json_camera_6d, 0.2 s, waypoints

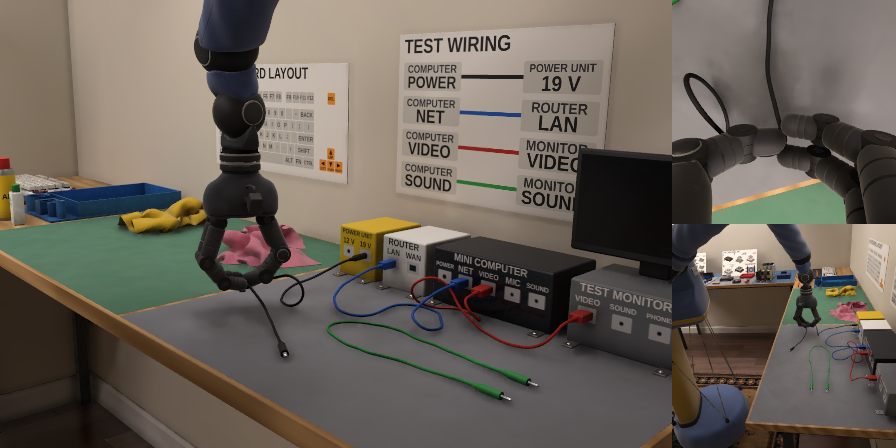R -142 96 1069, -1 98 20, -94 6 -33, 0, tips 0 -10 158, 15 7 160, -15 5 160. Base. Camera 345, 1 -98 -20
{"arm": {"position": [-0.142, 0.096, 1.069], "rotation": [0.335, 0.188, -0.923, -0.942, 0.059, -0.330], "gripper": 0.000, "thumb": [0.000, -0.010, 0.158], "index": [0.015, 0.007, 0.160], "middle": [-0.015, 0.005, 0.160]}, "base": [0.000, 0.000, 0.000]}

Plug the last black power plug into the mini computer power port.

{"arm": {"position": [-0.158, 0.112, 1.088], "rotation": [0.346, 0.196, -0.918, -0.938, 0.062, -0.341], "gripper": 0.000, "thumb": [0.000, -0.002, 0.153], "index": [0.015, -0.001, 0.156], "middle": [-0.015, -0.001, 0.156]}, "base": [0.000, 0.000, 0.000]}
